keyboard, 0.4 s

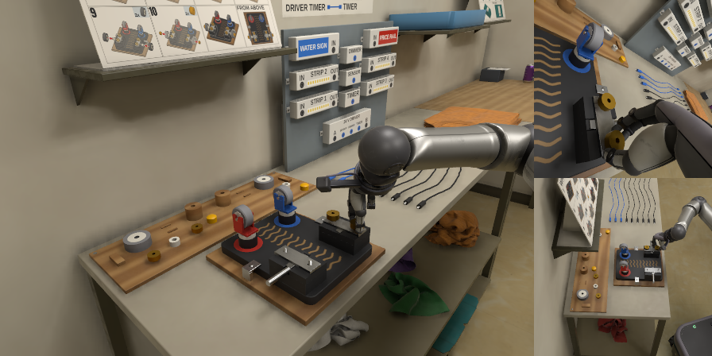R 152 351 574, 0 100 0, 9 0 100, 18, tips 12 24 104, 20 55 106, 5 54 105, -9 36 46. Base. Camera 426, -2 40 92, 100 5 0

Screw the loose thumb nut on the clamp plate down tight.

> z4 thumb -5 -16 3 index 1 10 2 middle 0 7 2
